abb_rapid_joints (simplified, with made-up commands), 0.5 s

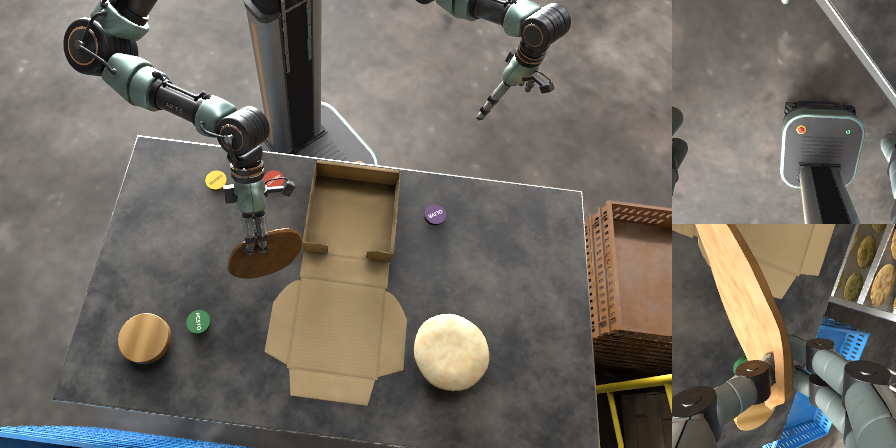R joints -15 55 121 20 -75 51, 465 -469 245, 49 -34 -80, 76 -28 58, 0, tips 0 -6 145, 12 6 149, -12 7 148. L joints 16 -3 97 -3 -114 90, 492 221 185, 0 0 -100, 0 -100 0, 126, tips 0 75 145, 12 -74 147, -12 -74 147. Torso joints 870. Base. Camera 806 -569 1172, -28 25 -93, 61 79 3
T_ROB_R: MoveAbsJ [-15.1,54.9,120.8,20.4,-75.2,51.0], v10, fine, tool0;
T_ROB_R: g_MoveTo 0.0;
T_ROB_R: Set_thumb [0.0,-6.5,145.3];
T_ROB_R: Set_index [11.5,6.5,149.3];
T_ROB_R: Set_middle [-11.5,7.2,148.1];
T_ROB_L: MoveAbsJ [16.5,-2.9,97.3,-3.0,-113.8,89.6], v10, fine, tool0;
T_ROB_L: g_MoveTo 126.1;
T_ROB_L: Set_thumb [0.0,75.1,145.4];
T_ROB_L: Set_index [11.5,-74.1,146.5];
T_ROB_L: Set_middle [-11.5,-74.1,146.5];
Set_torso [869.9];
Set_base [0.0,0.0,0.0];

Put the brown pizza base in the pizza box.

T_ROB_R: MoveAbsJ [-8.8,26.0,125.9,9.8,-80.6,22.5], v300, fine, tool0;
T_ROB_R: Set_thumb [0.0,2.6,140.9];
T_ROB_R: Set_index [11.5,-6.3,143.4];
T_ROB_R: Set_middle [-11.5,-2.6,143.8];
